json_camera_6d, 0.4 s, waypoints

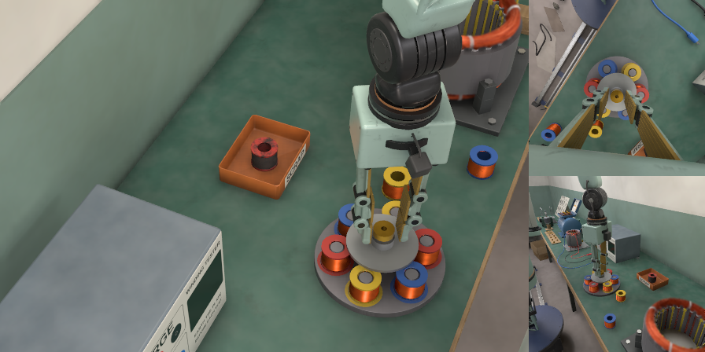R 176 70 1252, 1 67 74, -100 6 -5, 41. Camera 1066, -1 -68 -74
{"arm": {"position": [0.176, 0.070, 1.252], "rotation": [0.073, 0.736, -0.673, -0.997, 0.057, -0.045], "gripper": 0.041}}

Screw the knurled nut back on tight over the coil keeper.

{"arm": {"position": [0.176, 0.070, 1.252], "rotation": [0.131, 0.731, -0.669, -0.991, 0.100, -0.085], "gripper": 0.020}}
